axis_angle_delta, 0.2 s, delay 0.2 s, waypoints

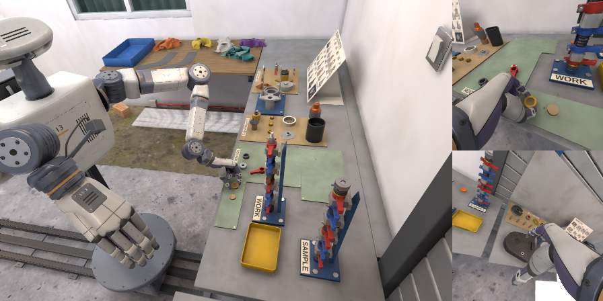R 588 -211 404, 0 0 -100, 100 0 0, 96, tips 15 -12 123, 21 106 124, 4 106 125, -13 107 122, -28 104 102. L 539 264 15, 43 -25 -86, -57 -82 -5, 15, tips 16 -26 125, 16 -66 126, 7 -45 63, -10 -42 56, -22 -42 51. Camera 906 -331 833, -41 62 -67, 87 48 -9

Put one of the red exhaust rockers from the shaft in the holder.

right position: 0.1 0.1 0.0; rotation: -0.05 0.15 0.99 0.2
left position: 0.0 0.0 -0.1; rotation: 0.63 0.62 0.46 0.1; gripper: 1.4; thumb: 0.0 0.1 0.0; index: 0.0 -0.1 0.0; middle: 0.0 0.0 0.0; ring: 0.0 0.1 0.1; little: 0.1 0.0 0.0
